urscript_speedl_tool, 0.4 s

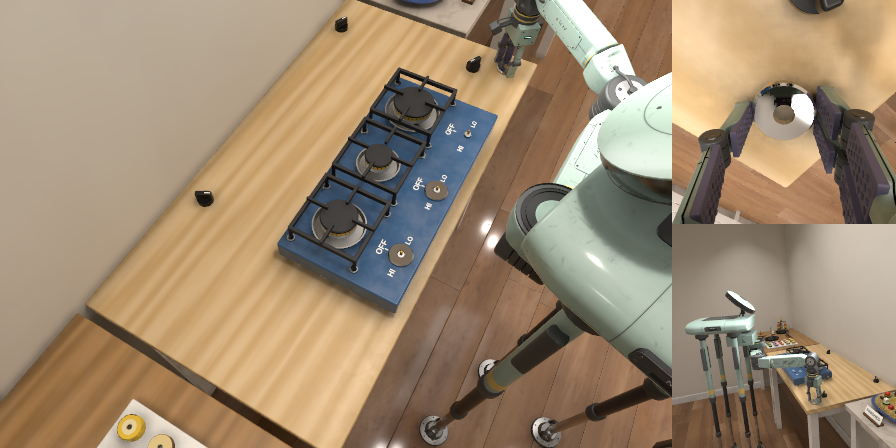R 462 964 1057, 0 100 0, -16 0 99, 50. Base. Camera 983, 0 87 50, 100 0 0

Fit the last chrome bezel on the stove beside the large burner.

speedl(in_tool([0.003, -0.002, -0.017, 0.00, 0.00, 0.00]), a=5)
rq_move(161)
set_base([0.000, 0.000, 0.000])
